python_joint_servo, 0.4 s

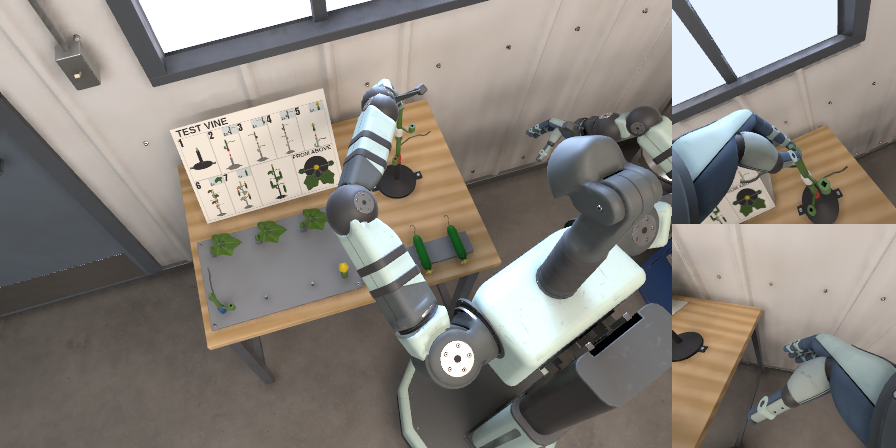R joints 137 118 52 122 62 9 -35, 391 -388 905, 20 62 -76, 82 -53 -22, 81, tips 13 -10 103, 18 89 104, 3 90 105, -11 90 102. L joints 117 6 68 68 38 -13 -15, 608 -101 1076, -11 -47 -88, -98 21 1, 0, tips 13 -30 105, 14 -46 106, 6 -37 55, -8 -32 52. Torso joints 719. Base. Camera -42 439 2091, 41 -21 -89, -56 -82 -7
right.servo_j([2.398, 2.052, 0.903, 2.138, 1.084, 0.163, -0.609])
right.gripper.move(0.081)
right.move_thumb(0.013, -0.010, 0.103)
right.move_index(0.018, 0.089, 0.104)
right.move_middle(0.003, 0.090, 0.105)
right.move_ring(-0.011, 0.090, 0.102)
left.servo_j([2.045, 0.100, 1.193, 1.194, 0.672, -0.227, -0.255])
left.gripper.move(0.000)
left.move_thumb(0.013, -0.030, 0.105)
left.move_index(0.014, -0.046, 0.106)
left.move_middle(0.006, -0.037, 0.055)
left.move_ring(-0.008, -0.032, 0.052)
torso.move(0.719)
base.move(0.000, 0.000, 0.000)

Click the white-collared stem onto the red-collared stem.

left.servo_j([2.019, 0.104, 1.182, 1.213, 0.650, -0.196, -0.255])
left.move_thumb(0.014, -0.042, 0.101)
left.move_index(0.016, -0.034, 0.102)
left.move_ring(-0.008, -0.033, 0.051)
